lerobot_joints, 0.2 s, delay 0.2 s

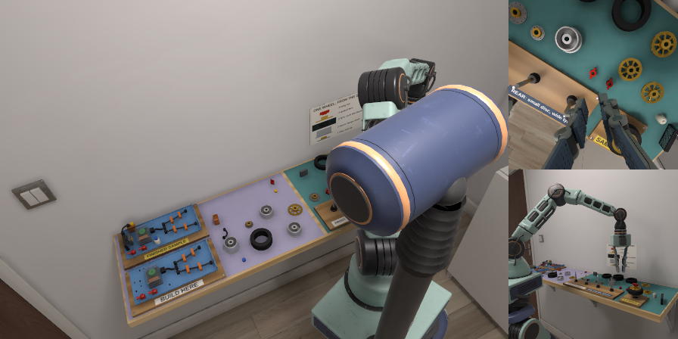R joints 45 38 -31 84 21 65 72, 252 -504 129, -1 1 -100, 46 -89 -2, 19. Torso joints 354. Base. Camera -161 465 1005, 57 -43 -70, -68 -72 -11
{"j1.pos": 45.3, "j2.pos": 37.9, "j3.pos": -31.4, "j4.pos": 84.1, "j5.pos": 20.5, "j6.pos": 64.7, "j7.pos": 71.9, "grip.pos": 14, "t1.pos": 353.7, "forward.pos": 0.0, "left.pos": 0.0, "turn_left.pos": 0.0}

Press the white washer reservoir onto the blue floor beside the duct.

{"j1.pos": 58.4, "j2.pos": 52.9, "j3.pos": -30.1, "j4.pos": 57.4, "j5.pos": 24.4, "j6.pos": 75.6, "j7.pos": 70.8, "grip.pos": 14, "t1.pos": 353.8, "forward.pos": 0.0, "left.pos": 0.0, "turn_left.pos": 0.0}
